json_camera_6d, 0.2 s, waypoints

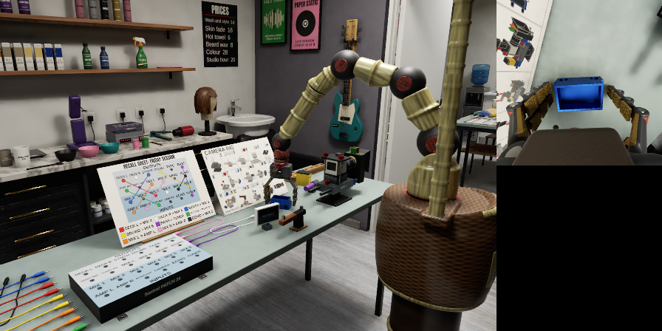R 147 165 1651, 1 96 27, 93 8 -35, 110. Base. Camera 629, -1 -96 -27
{"arm": {"position": [0.147, 0.165, 1.651], "rotation": [0.358, -0.257, 0.898, 0.934, 0.083, -0.348], "gripper": 0.110}, "base": [0.000, 0.000, 0.000]}

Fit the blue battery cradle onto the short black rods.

{"arm": {"position": [0.147, 0.165, 1.651], "rotation": [0.349, -0.257, 0.901, 0.937, 0.085, -0.338], "gripper": 0.078}, "base": [0.000, 0.000, 0.001]}
